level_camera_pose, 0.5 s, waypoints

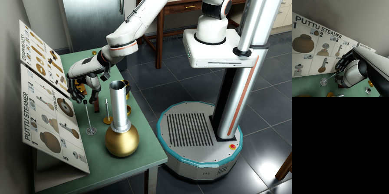R -224 605 680, -8 100 2, -97 -9 23, 24, tips 22 42 177, 33 87 178, 9 87 178, -14 57 94, -31 55 84. Base. Camera 1598, 1 66 75, 100 -1 0
R444651420492600502403491523024t500500500i500500500m500500500r500500500l500500500 B500500500

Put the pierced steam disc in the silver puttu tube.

R444653420492600502403491523003t499510500i500488500m500488500r500500499
